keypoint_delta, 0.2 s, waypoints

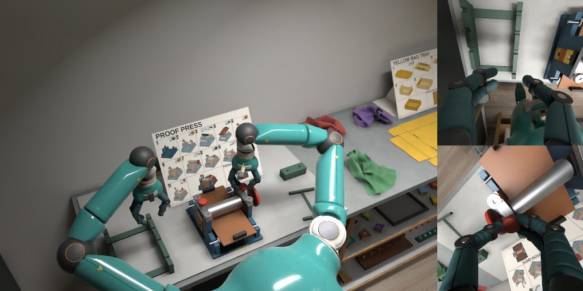R 86 995 1010, 0 100 1, -98 -1 18, 19, tips 0 -19 144, 12 18 146, -12 17 146. L -215 956 837, 0 100 -1, 90 1 44, 42, tips 0 30 145, 12 -29 147, -12 -29 147. Base. Camera 1177, 0 63 78, 100 0 0

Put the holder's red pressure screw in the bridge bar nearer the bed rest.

R499501500484500497516500501t500526487i500479491m500481492 L500500500i500500500m500500500 B500500500
